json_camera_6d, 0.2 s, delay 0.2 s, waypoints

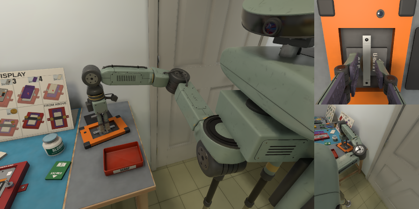R -253 97 706, -1 85 53, -54 -45 71, 28. Base. Camera 495, 1 -85 -52
{"arm": {"position": [-0.253, 0.097, 0.706], "rotation": [-0.840, 0.280, -0.464, -0.542, -0.445, 0.712], "gripper": 0.028}, "base": [0.000, 0.000, 0.000]}

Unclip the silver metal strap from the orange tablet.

{"arm": {"position": [-0.253, 0.106, 0.711], "rotation": [-0.840, 0.277, -0.467, -0.543, -0.444, 0.713], "gripper": 0.000}, "base": [0.000, 0.000, 0.001]}
